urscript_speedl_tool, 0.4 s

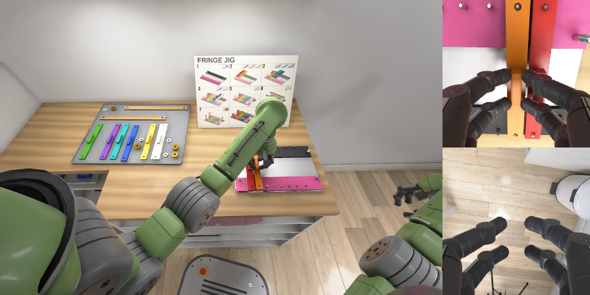R 561 562 191, 0 100 0, -20 0 98, 18, tips 18 -17 147, 18 17 146, -18 17 146, -18 -17 146. L 134 606 375, 1 100 -1, -100 1 -1, 10, tips 18 13 147, 18 -13 147, -18 -13 147, -18 13 147. Base. Camera 656, 0 81 59, 100 0 0

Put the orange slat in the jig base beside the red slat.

speedl(in_tool([0.000, 0.000, 0.000, 0.00, 0.00, 0.00]), a=5) # right
rq_move(218) # right
set_thumb([0.000, 0.000, 0.000]) # right
set_index([0.000, 0.000, 0.000]) # right
set_middle([0.000, 0.000, 0.000]) # right
set_ring([0.000, 0.000, 0.000]) # right
speedl(in_tool([-0.001, 0.000, -0.037, 0.00, 0.00, 0.00]), a=5) # left
rq_move(221) # left
set_thumb([0.000, 0.011, 0.001]) # left
set_index([0.000, -0.011, 0.001]) # left
set_middle([0.000, -0.011, 0.001]) # left
set_ring([0.000, 0.008, 0.001]) # left
set_base([0.000, 0.000, 0.000])
